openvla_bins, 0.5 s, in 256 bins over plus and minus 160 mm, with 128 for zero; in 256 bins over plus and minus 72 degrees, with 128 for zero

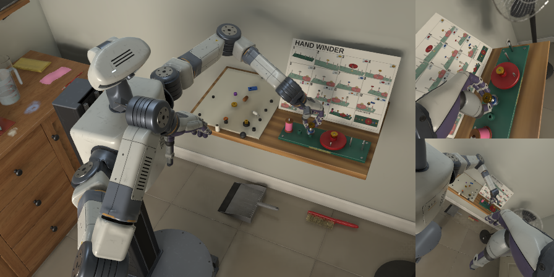R -61 19 1032, 8 71 70, 53 -63 57, 96, tips 15 -12 123, 21 106 124, 4 106 125, -13 107 122, -28 104 102. L 404 -56 1595, 8 71 70, -93 30 -20, 21, tips 15 -28 125, 24 -64 126, 6 -64 126, -10 -40 66, -21 -39 59. Base. Camera 1186, -9 -71 -70

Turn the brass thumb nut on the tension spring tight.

128 128 128 128 128 128 255 128 128 128 128 128 128 128 128 128 128 128 128 128 128 128 128 129 128 135 182 182 10 128 121 126 127 134 126 128 132 126 128 128 125 128 127 125 128 128 128
